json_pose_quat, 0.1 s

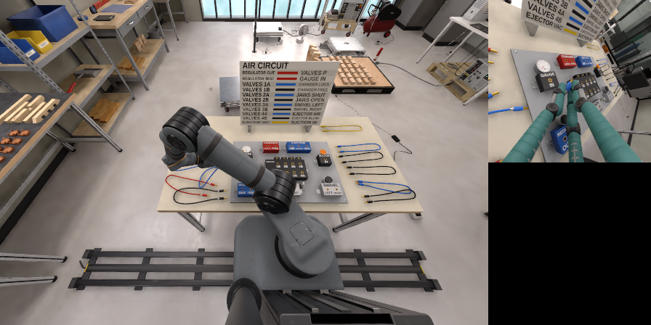R 484 206 169, 47 -73 -50, 27 -43 86, 15. Base. Head 0 57. Camera 9 169 816, 54 0 -84, 0 -100 0
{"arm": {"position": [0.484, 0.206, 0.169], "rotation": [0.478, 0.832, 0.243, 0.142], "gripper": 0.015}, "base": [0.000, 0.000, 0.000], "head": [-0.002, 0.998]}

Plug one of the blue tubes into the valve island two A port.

{"arm": {"position": [0.484, 0.205, 0.169], "gripper": 0.000}, "base": [0.000, -0.008, 0.000]}
